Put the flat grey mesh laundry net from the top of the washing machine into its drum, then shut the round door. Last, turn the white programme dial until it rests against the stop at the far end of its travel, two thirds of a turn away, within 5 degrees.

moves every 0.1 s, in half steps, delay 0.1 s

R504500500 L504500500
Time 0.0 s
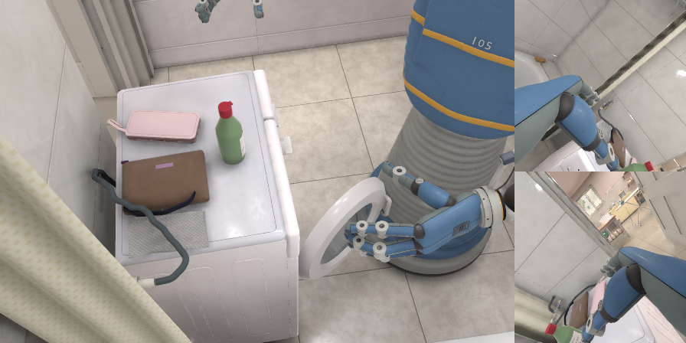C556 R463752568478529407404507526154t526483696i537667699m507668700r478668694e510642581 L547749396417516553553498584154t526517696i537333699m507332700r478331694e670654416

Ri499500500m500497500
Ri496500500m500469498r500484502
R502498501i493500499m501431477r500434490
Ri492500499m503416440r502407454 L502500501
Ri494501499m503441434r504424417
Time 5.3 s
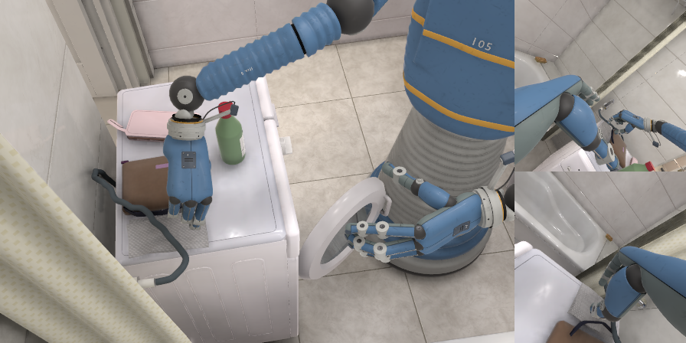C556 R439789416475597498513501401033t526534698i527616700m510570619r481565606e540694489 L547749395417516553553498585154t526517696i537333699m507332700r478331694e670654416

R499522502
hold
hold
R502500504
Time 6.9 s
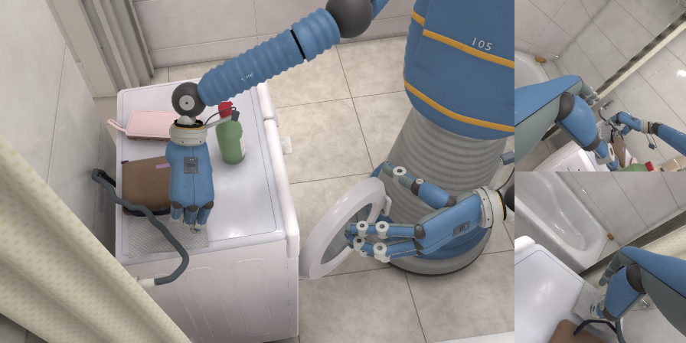C556 R438793417474597498513501401033t526534698i527616700m510570619r481565606e540696489 L547749395417516553553498585154t526517696i537333699m507332700r478331694e670654416

R496548500
R494556499
R494552499
R498544499
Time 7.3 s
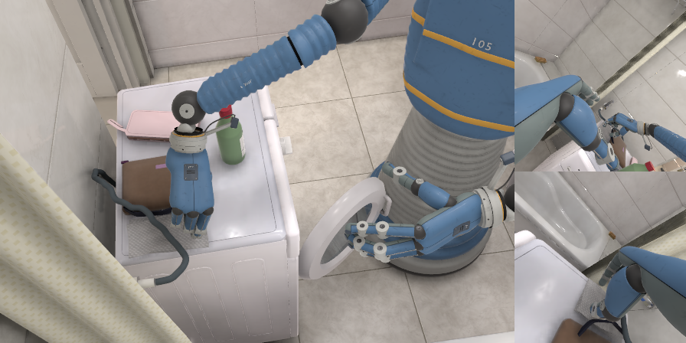C556 R437801416475597499513502401033t526534698i527616700m510570619r481565606e537702490 L547749395417516553553498585154t526517696i537333699m507332700r478331694e670654416

R500536500
R502530501
R501526503
R501518503
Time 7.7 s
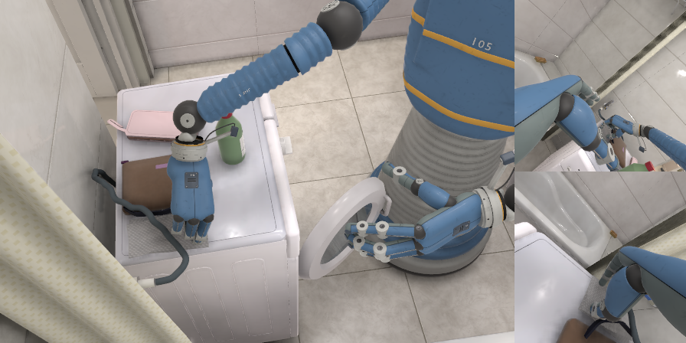C556 R437808416475597498513502401033t526534698i527616700m510570619r481565606e535706490 L547749395417516553553498585154t526517696i537333699m507332700r478331694e670654416

R503512502
R502512504
Rt500501500
Ri499501500
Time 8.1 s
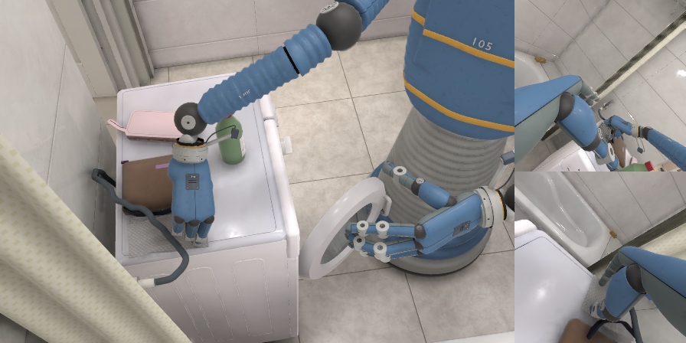C556 R437809416474597497513501401033t526534698i527615700m510570619r481565606e535706490 L548749395417516553553498584154t526517696i537333699m507332700r478331694e670654416

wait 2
R502510504
R502508504t501506499i500497500
Rt500506500
Ri500496500
Rt500504500i500496500
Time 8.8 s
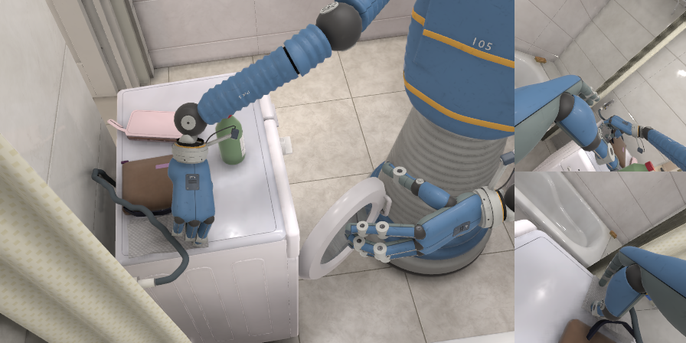C556 R437809415474597497513501401027t526538698i527614700m510569619r481565606e535706490 L547749395417516553553498585154t526517696i537333699m507332700r478331694e670654416

Rt500505500
Ri501495500
Rt501504500
Rt501504500i501495500
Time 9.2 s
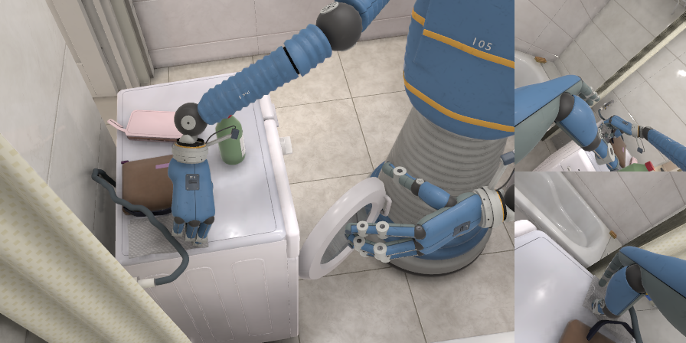C556 R437808415474597497513500401022t526543698i527613700m510569619r481565606e535706490 L548749395417516553553498585154t526517696i537333699m507332700r478331694e670654416

Rt500504500i500494500
Rt500504500
Rt500504500i500493500
Rt500504500i501492500
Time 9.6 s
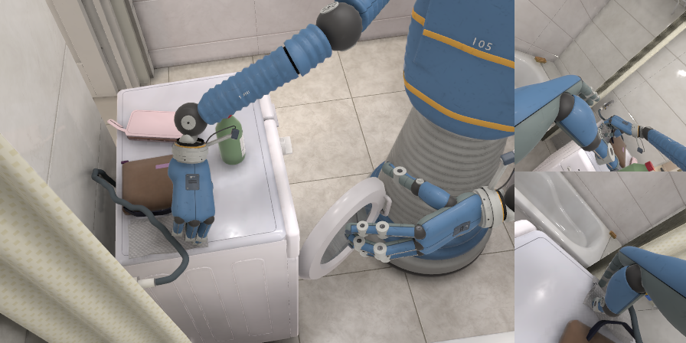C556 R437808415474597497513500401016t526548698i527611701m510569619r481565606e535706490 L548749395417516553553498585154t526517696i537333699m507332700r478331694e670654416

Rt500504500i501491499
Rt500504500i501490499
Rt500504500i501491499
Rt500504500
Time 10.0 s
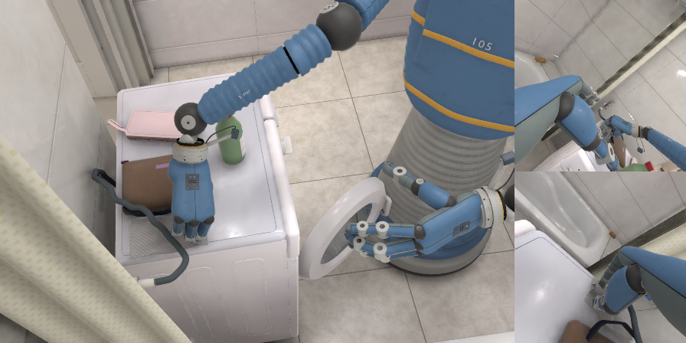C556 R437808415474597497513500401008t526553698i528604701m510569619r481565606e535706490 L548749395417516553553498585154t526517696i537333699m507332700r478331694e670654416

Rt500504500i501493500
Rt500504500i501493500
Rt500504500i501492499
Rt500504500i501490499
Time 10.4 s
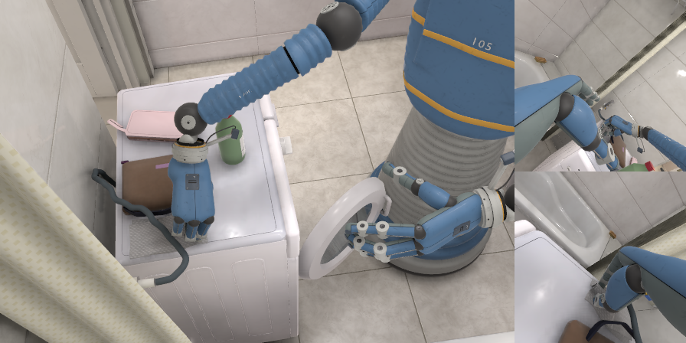C556 R437808415474597497513500401000t526558698i529599701m510570619r481565606e535706490 L548749395417516553553498585154t526517696i537333699m507332700r478331694e670654416

Rt500504500
Rt500505500i501492500
Rt500505500i501491499
Rt500505500i501490499
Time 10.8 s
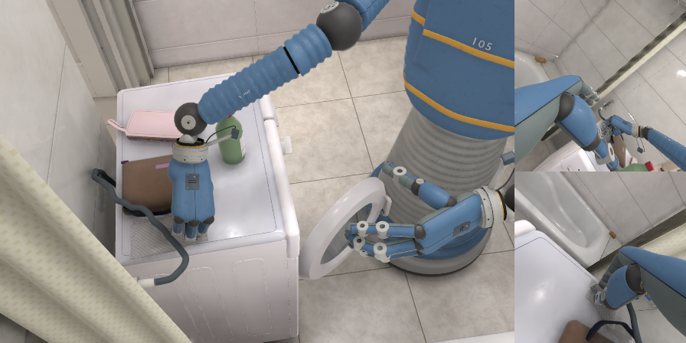C556 R437808415474597497513500401000t526563698i529592702m510570619r481565606e535706490 L548749395417516553553498585154t526517696i537333699m507332700r478331694e670654416

Rt500505500i501490499
Rt500506499i502489498
Rt501510497i503486496m501500499
Rt502525492i504473491m501500496r500501496
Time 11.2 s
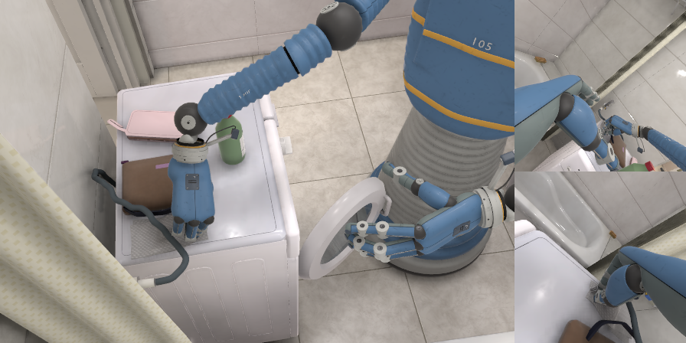C556 R437808415474597497513500401000t526563699i530589702m510570619r481565606e535706490 L548749395417516553553498585154t526517696i537333699m507332700r478331694e670654416

Rt504536485i507461484m501499495r500500495
Rt504540483i508458482m500499495r500500495
Ri508458482m500500495r500500495
Rm500500495r500501495
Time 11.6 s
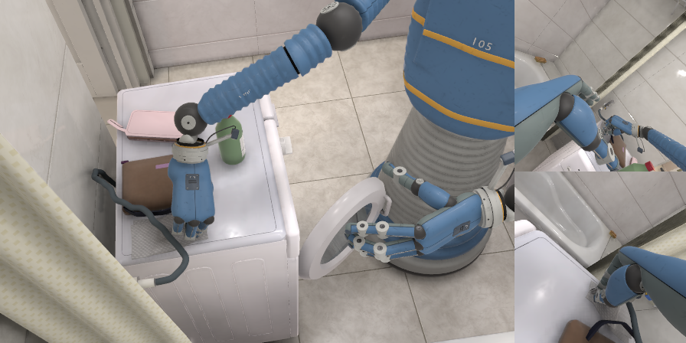C556 R437808415474597497513500401000t527564699i530588702m511569613r481565600e535706490 L548749395417516553553498585154t526517696i537333699m507332700r478331694e670654416

Rm500500495r500501496
R503506506m500500495r500501496
R505498507m500500495r500501496
R511486509502500501500m500500495r500501496
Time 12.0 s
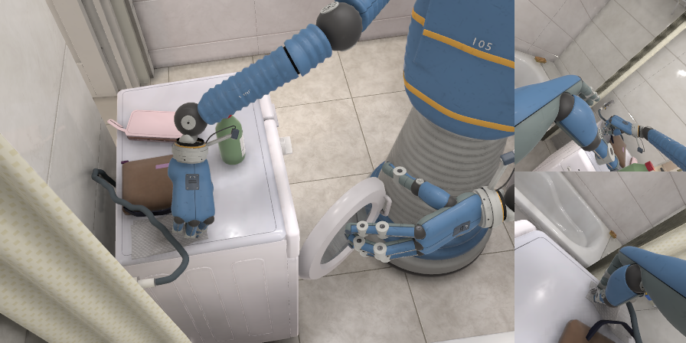C556 R437808415474597497513501401000t527563699i530588702m511569606r481567594e536706490 L547749395417516553553498585154t526517696i537333699m507332700r478331694e670654416

R517468507501498505500m500501497r500501497e525484485
R532448505498498511500m500502498r500502497e558460471
R548436505498496520500m500502498
R562428508497494526500e606418462
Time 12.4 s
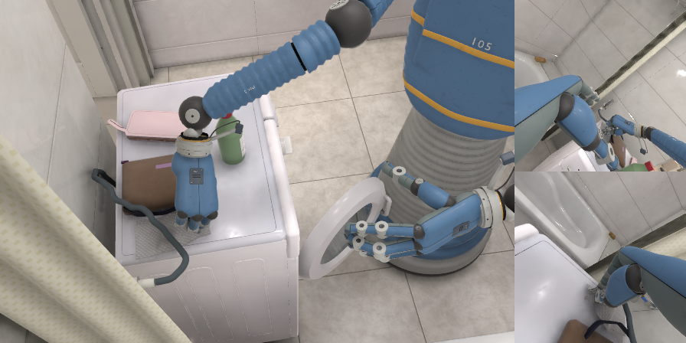C556 R440801416468595495514500401000t527563699i530588702m511571602r481569590e545698485 L547749395417516553554498584154t526517696i537333699m507332700r478331694e670654416

R574424513495494532500m500501499e610392474
R580424514496494535500e604374493
R584430514497494533500e593374508
R571446514501494526500e567400516
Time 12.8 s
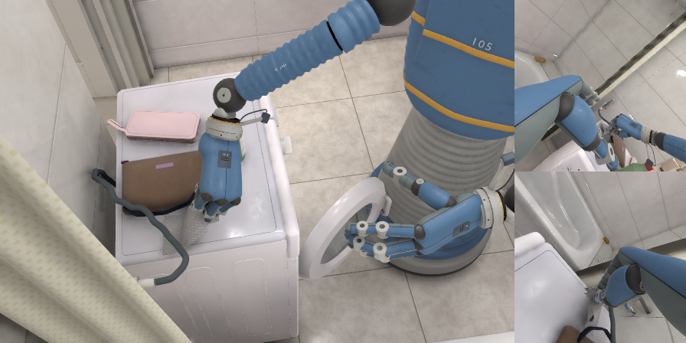C556 R452787418449585489518498402000t527563699i530588702m511572601r481569590e565677483 L548749395417516553554498584154t526517696i537333699m507332700r478331694e670654416

R552462510502494517500e541430517
R529482505502496508500e514462513
R514494504
R505498503
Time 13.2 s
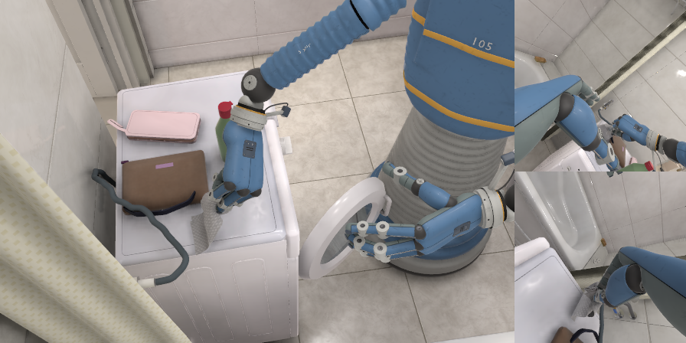C556 R458782419441580487520499402000t527563699i530588702m511572601r481569590e572668484 L548749395417516553554498584154t526517696i537333699m507332700r478331694e670654416

Rt503537485i507461484
Rt503531488i506467487m500501498r500501499
R502498501501500498500t502525491i505473490m500501497r500502498
Rt501521493i503477492m500500498r500501499
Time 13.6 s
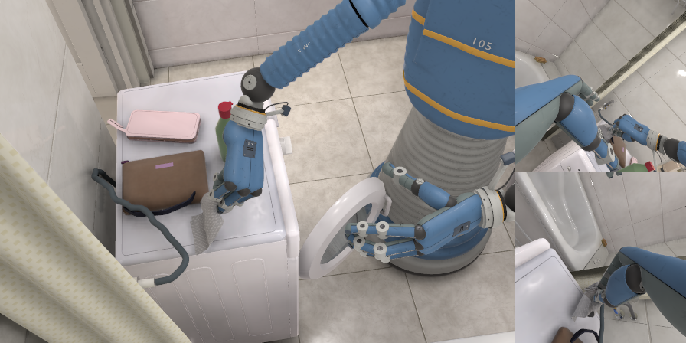C556 R458782419442581488520500402000t527564699i531589702m511573599r481570589e571667485 L548749395417516553553498585154t526517696i537333699m507332700r478331694e670654416

Ri503477492m500500501
Rr500499501
R502500504m500500502
hold
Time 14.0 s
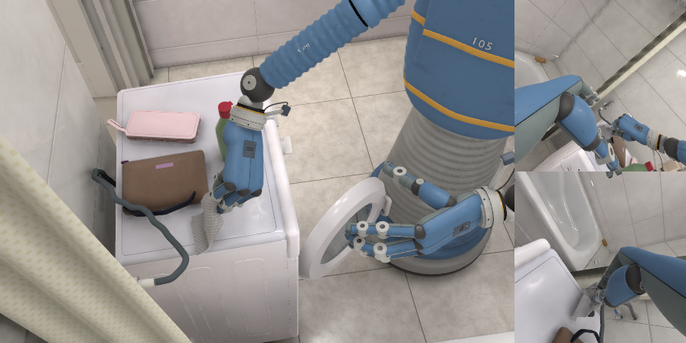C556 R458782419443581488520500402000t526564699i530589702m511573600r481569589e571667485 L548749395417516553553498585154t526517696i537333699m507332700r478331694e670654416

hold
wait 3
R509498505e496498502
R519494511499498502500e499484509
R538490522499496502500e502460520
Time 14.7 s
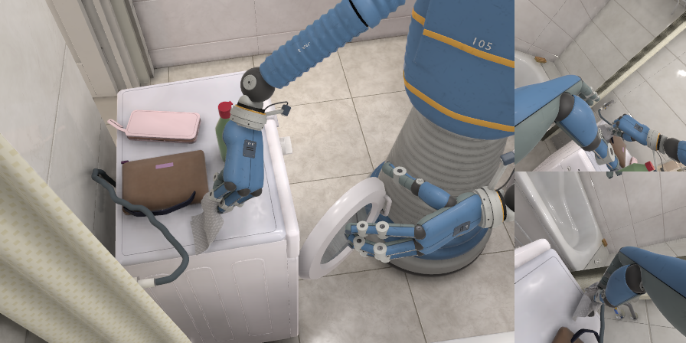C556 R459782419443581488520500402000t526564699i530589702m511573601r481569589e572665486 L547749395417516553553498584154t526517696i537333699m507332700r478331694e670654416

R558484532499494502500e501436533
R579480544500492500500t502524492i505473491r500500501e504414549
R597476552500490500500t502527490i505469489e505402563
R609476559500488500500t503531488i506466487e503396574
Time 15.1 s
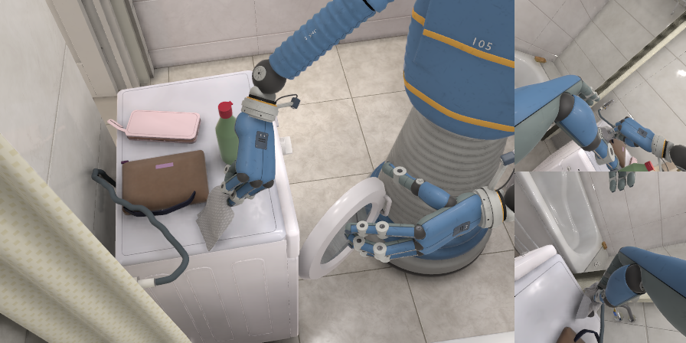C556 R469779425441579485524499403000t527563699i530588702m511573601r481569590e575652493 L547749395417516553554498584154t526517696i537333699m507332700r478331694e670654416

R614478562503488499500t504535486i507464485e494398582
R612490565504484498500t504539484i508460483e474406589
R609504568502478497500t504540483i508458482e448418593
R601524573503472495500e419438592
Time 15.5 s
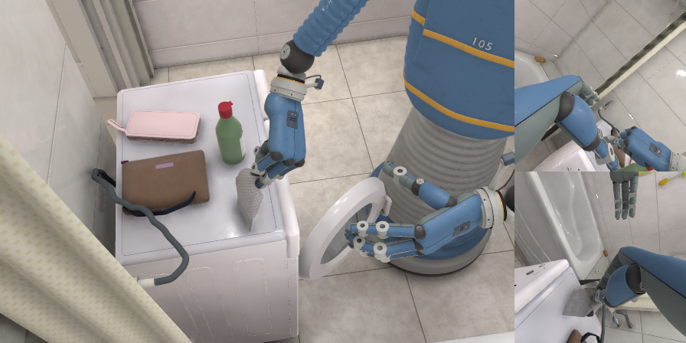C556 R488775435440578481531500405000t527564699i530588702m511573601r481569590e575636506 L548749395417516553554498584154t526517696i537333699m507332700r478331694e670654416

R593540575501470494500e416464569
R580558577502470492500
R570574578502472492500
R559588578504478493500
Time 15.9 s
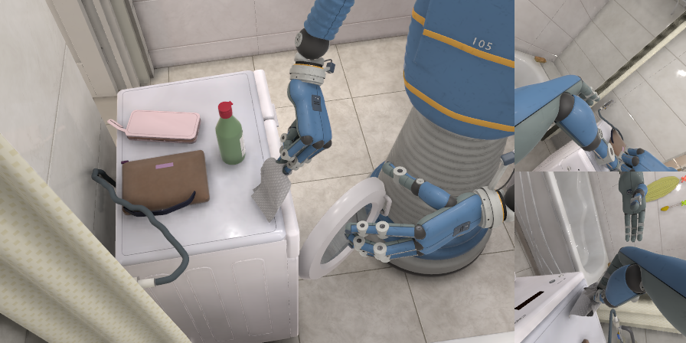C556 R504782448445578471547500412000t527564699i530588702m511573601r481569590e564632513 L548749395417516553554498584154t526517696i537333699m507332700r478331694e670654416

R547596578503486495500
R539602580502496497500
R534606580501502498500
R530606580
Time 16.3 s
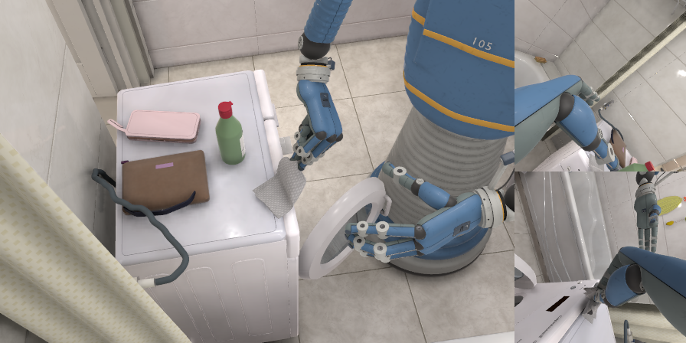C556 R512799461449579467554499416000t527564699i530588702m511573601r481569590e555643507 L548749395417516553553498585154t526517696i537333699m507332700r478331694e670654416

R528606579502506501500
R526606578502506501500
R528606579502508501500
R525602580500508500500
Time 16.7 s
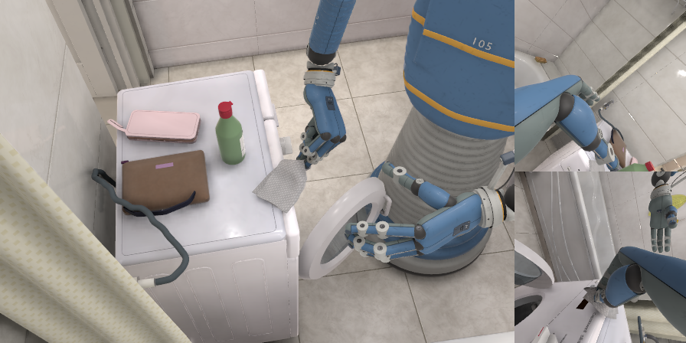C556 R516817475447579468551499414000t527564699i530588702m511573601r481569590e544662499 L548749395417516553553498585154t526517696i537333699m507332700r478331694e670654416

R523600583499510502500
R519594587496512502500
R512586586495514504500
R506570582494514503500
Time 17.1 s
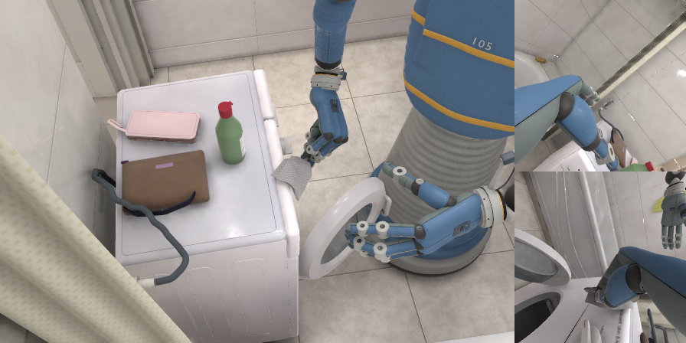C556 R520834489445578470545498411000t527564699i530588702m511573601r481569590e532687496 L548749395417516553553498585154t526517696i537333699m507332700r478331694e670654416

R500554572494514503500
R497536554495510501500
R498524536497508501500
R499512518
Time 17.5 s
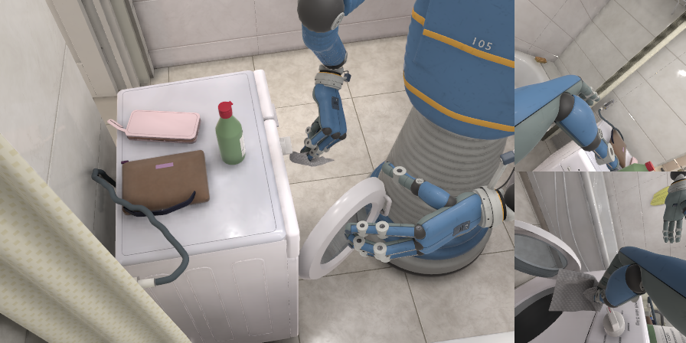C556 R519843501441576471538494408000t527564699i530588702m511573601r481569590e523703499 L547749395417516553553498585154t526517696i537333699m507332700r478331694e670654416

hold
hold
Rt503534487i506464486r500500499
Rt502528490i505470489m500500498r500501497
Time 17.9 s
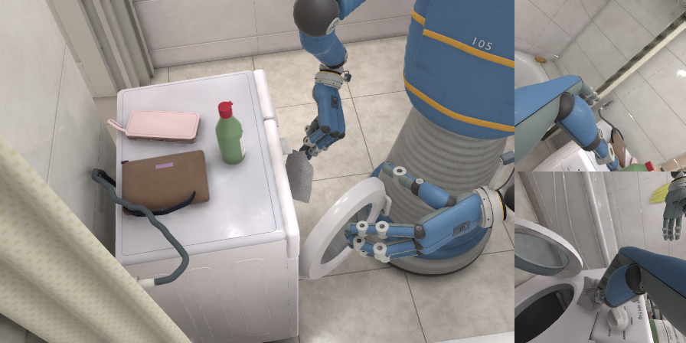C556 R519844502441576472537495407000t527564699i530588702m511573601r481569590e523703500 L547749395417516553553498584154t526517696i537333699m507332700r478331694e670654416

Rt501522493i503477492
Rt502521493m500500499r500500499
Rm500500501r500499501
R502502501
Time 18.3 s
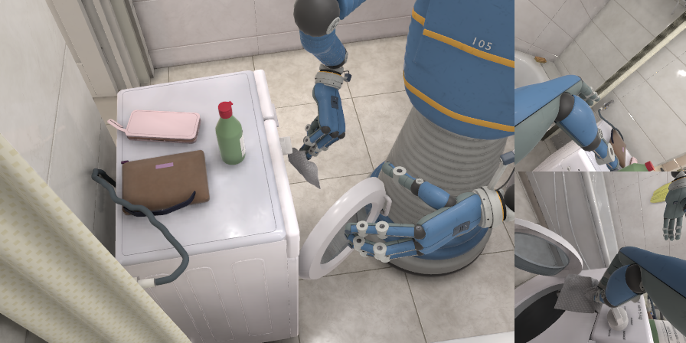C556 R519844502441576472537495407000t526563699i530589702m511573599r481570588e523703500 L547749395417516553553498584154t526517696i537333699m507332700r478331694e670654416

Rr500500502
hold
R502500501m500499501
hold
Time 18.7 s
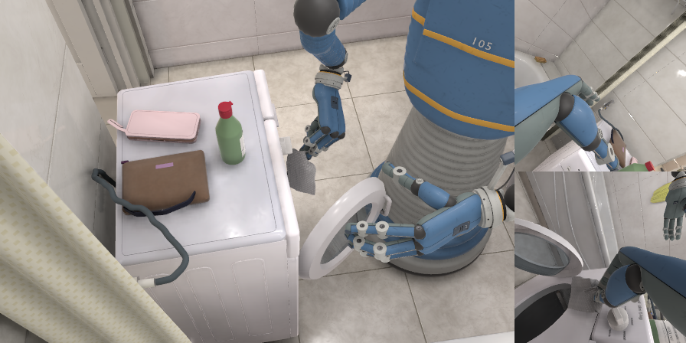C556 R519845502441576472537495407000t526563699i530589702m511573600r481570590e523704500 L547749395417516553553498585154t526517696i537333699m507332700r478331694e670654416

hold
hold
R502504501 L503504502
R502510501e501512498 L503510502e497516498
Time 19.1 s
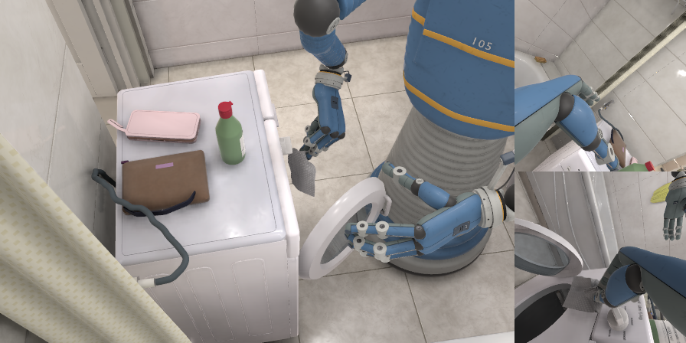C556 R519845502441576472537495407000t526563699i530589702m511572601r481570590e523704500 L547749395417516553553498585154t526517696i537333699m507332700r478331694e670654416

R502522501e501522498 L502522501e497526498
R502532501e500534500 L501534503e498540499
R502544501499500502500e500544500 L501542503e498550499
R502552501e500554500 L503552502e498558496
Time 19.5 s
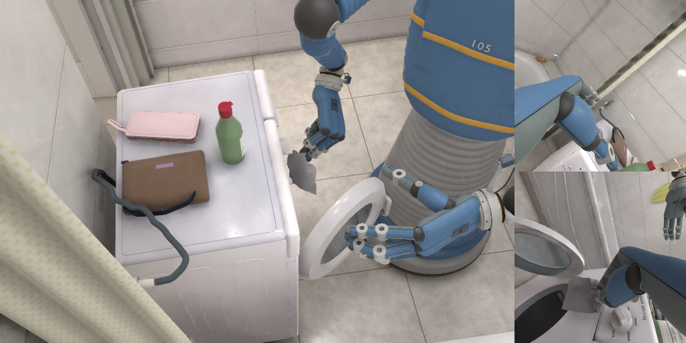C556 R519849502441576472537495407000t526563699i530589702m511572601r481570590e523709500 L547754395417516553553498584154t526517696i537333699m507332700r478331694e670659416

R502562501e500562500 L503560502e495564493
R500558500e500558500 L502558501e495562493
R500554500e500552500 L502554501e496558495
R500548500e501546498 L502548501e497554498
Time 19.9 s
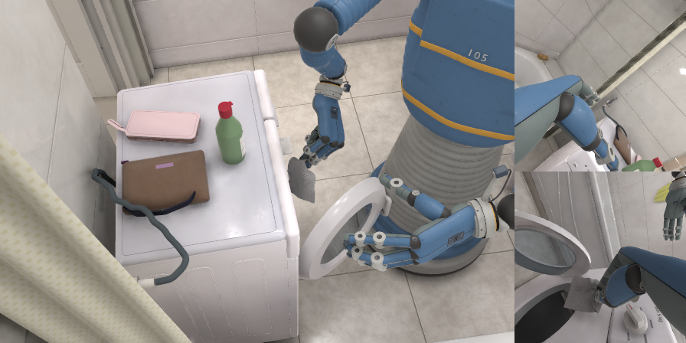C556 R519859502440575472537495407000t526563699i530589702m511572601r481570590e523720500 L547764395417516553554498584154t526517696i537333699m507332700r478331694e670669415

R502550501e501548498 L503550502e497554498
R502548501e501546498 L502548501e497554498
R502548501e500544500 L502546501e498552499
R502548501e500546500 L502548501e498554499
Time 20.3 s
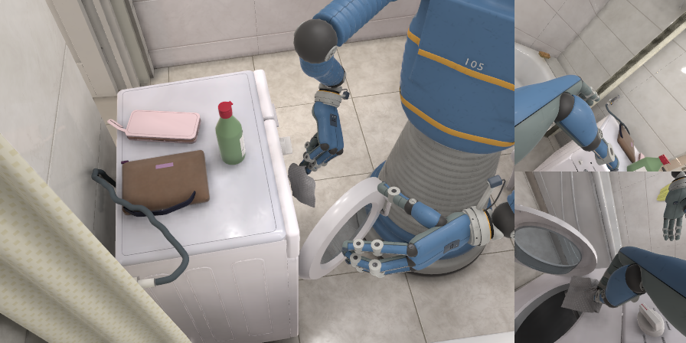C556 R519868502440575472537495407000t526563699i530589702m511572601r481570590e523728500 L547773395417516553553498584154t526517696i537333699m507332700r478331694e670678415

R502548501e501546498 L503548502e498554499
R502548501e501546498 L502548501e498554499
R502550501e501548498 L502550501e497554498
R502550501e500548500 L502548501e497554498
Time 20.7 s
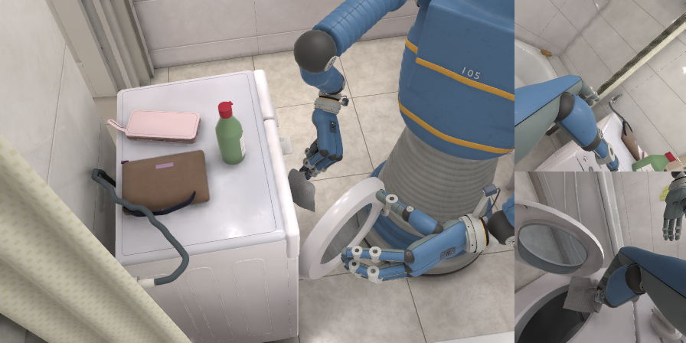C556 R519875502440575472537495407000t526563699i530589702m511572601r481570590e523735500 L548780395417516553553498584154t526517696i537333699m507332700r478331694e670685415

R502548501e500546500 L502548504e497552498
R502546501e500544500 L502546501e498550499
R501548503e501544498 L502548501e498552499
R502550501e501546498 L502550501e498554499
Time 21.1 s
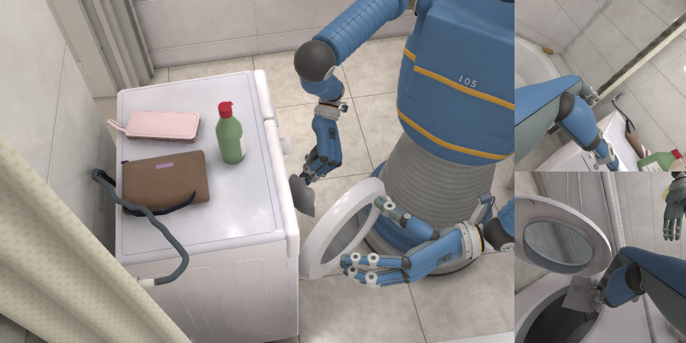C556 R519885502440575472537495407000t526563699i530589702m511572601r481570590e523745500 L547790395417516553553498584154t526517696i537333699m507332700r478331694e670695415

R500550500e501548498 L502550501e498554499
R500550500e501548498 L502550501e498554499
R502550501e501548498 L502550501e498554499
R502552501e500550500 L503552502e498556499
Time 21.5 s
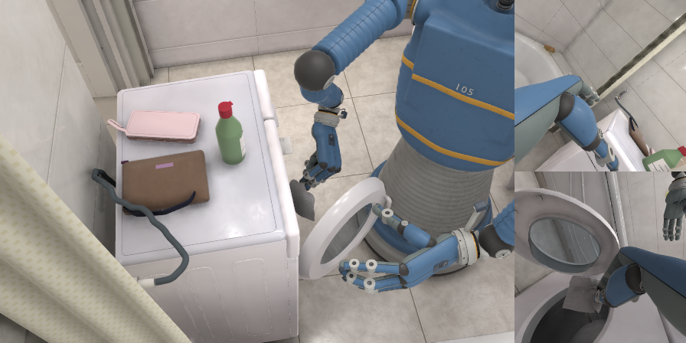C556 R519893502440575472537495407000t526563699i530589702m511572601r481570590e523752500 L547798395417516553553498584154t526517696i537333699m507332700r478331694e670702415

R502552501e500550500 L503552502e498556499
R502550501e501548498 L502550501e498554499
R502544501e503542499 L502544501e499550502
R502536501e503534499 L501534503e501542503
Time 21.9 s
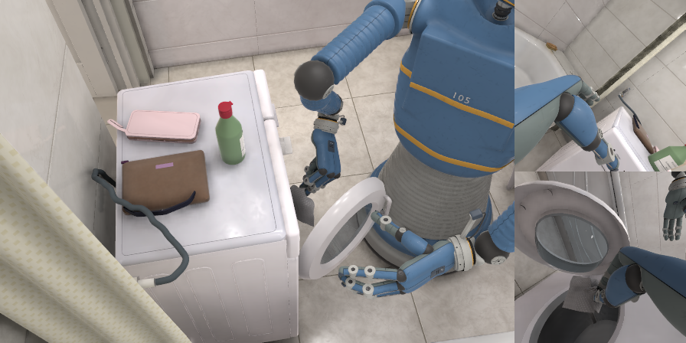C556 R519903502440575472537495407000t526563699i530589702m511572601r481570590e523763500 L548808395417516553553498585154t526517696i537333699m507332700r478331694e670713415

R501526503e503522499 L501524503e501532503
L501512503e499518502
L502506501
R502502501
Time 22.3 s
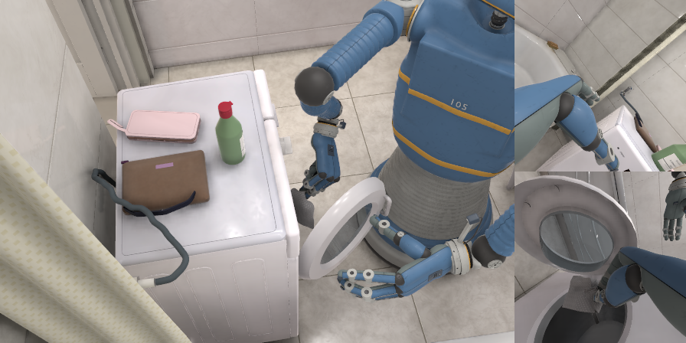C556 R519907502440575472537495407000t526563699i530589702m511572601r481570590e523766500 L547812396417516553553498585154t526517696i537333699m507332700r478331694e670717416

hold
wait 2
R495506504503500502500
R488512509507500504500
R475522520515502511500
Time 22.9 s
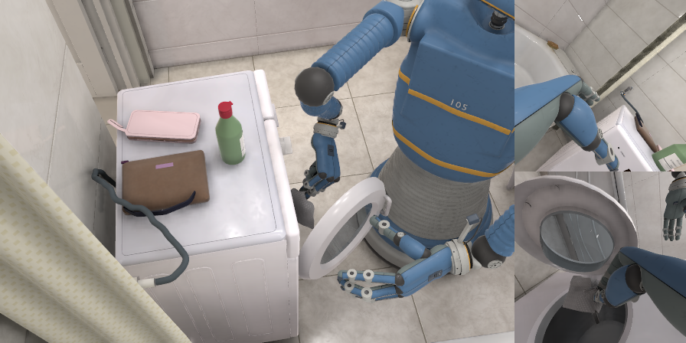C556 R519907502440575473537496407000t526563699i530589702m511572601r481570590e523766499 L547812395417516553553498585154t526517696i537333699m507332700r478331694e670717416

R462532529520502517500
R450540531526502522500t502523492i504475491
R441546526531502527500t502526491i505471490
R434548510530500532500t503529489i506468488
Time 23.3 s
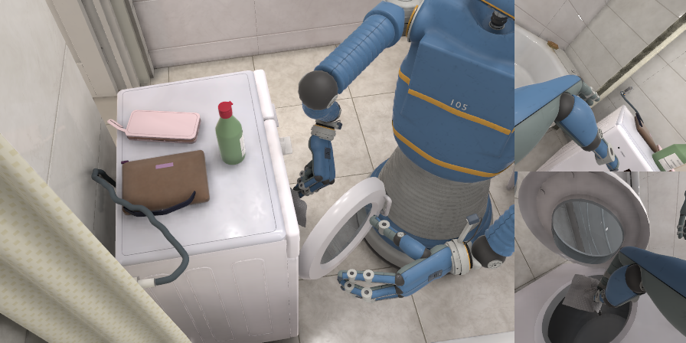C556 R512912507434572481536508407000t526564699i530589702m511572601r481570590e526768497 L547812395417516553553498585154t526517696i537333699m507332700r478331694e670717416

R431548492529498533500t503533487i506464486
R426548473527496537500t504538485i507463485
R423546457524494537500t504542483i507460483
R422544455517498535500
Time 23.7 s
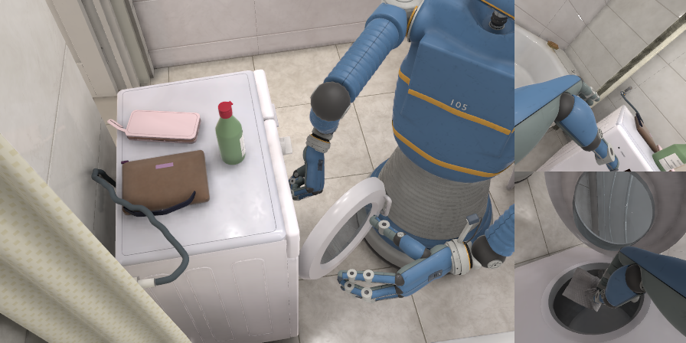C556 R497921507419558492532534412000t527562699i531587701m511572601r481570590e538776488 L547812395417516553553498585154t526517696i537333699m507332700r478331694e670717416

R421542456510502531500
R420544467501508526500e508558498
R419544472494512522500e492562509
R419544480487516518500e479568520
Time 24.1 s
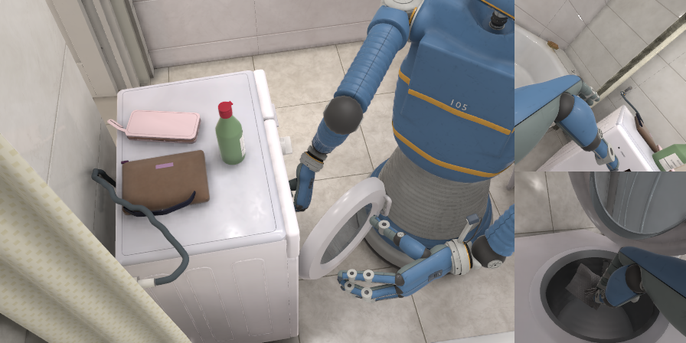C556 R484927500410544496525544414000t527562699i531587701m511572601r481570590e543783486 L547812395417516553553498585154t526517696i537333699m507332700r478331694e670716416

R421544481484516516500e473568526
R427546485483516513500
R436548486483516513500
R449552489486514513500
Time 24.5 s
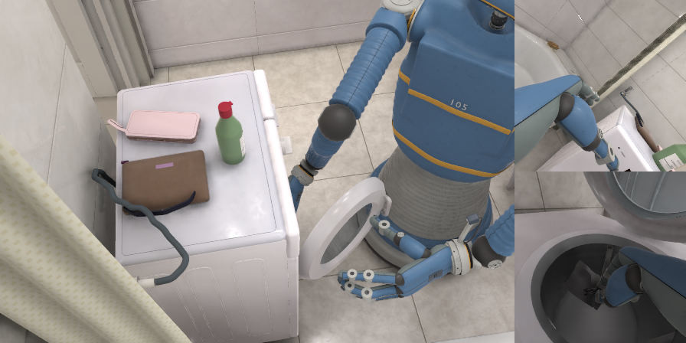C556 R468936497406533504509538408000t527562699i531587701m511572601r481570590e538798491 L548812395417516553553498585154t526517696i537333699m507332700r478331694e670716416

R458554492487512511500
R465556493487510511500
R467556493488508509500
R468556491488508509500
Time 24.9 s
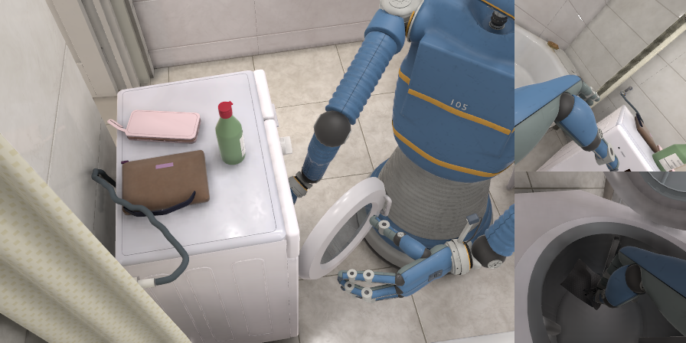C556 R460945495404526510498531405000t527562699i531587701m511572601r481570590e537812496 L547812395417516553553498585154t526517696i537333699m507332700r478331694e670716416

R468556491489508510500
R472552493491508508500
R475546495492506507500
R481532496493504505500
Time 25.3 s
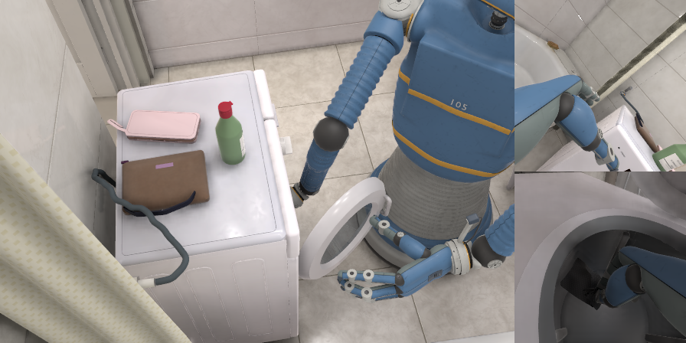C556 R454954494403520515490526404000t527562699i531587701m511572601r481570590e538825502 L547812395417516553553498585154t526517696i537333699m507332700r478331694e670716416

R488522497494502503500
hold
hold
Rt504539485i506462484
